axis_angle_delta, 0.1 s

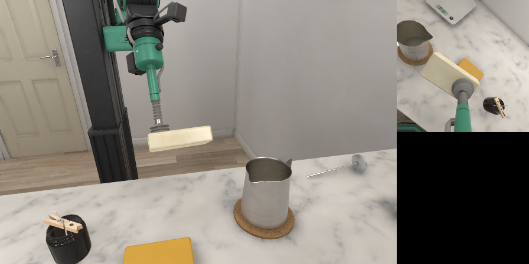R 121 -585 184, 6 -54 -84, -70 -62 35, 0. Camera 132 -969 360, 13 90 -42, 99 -16 -3

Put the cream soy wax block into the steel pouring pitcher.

position: 1.4 -0.3 1.2; rotation: -0.47 0.40 0.79 9.5
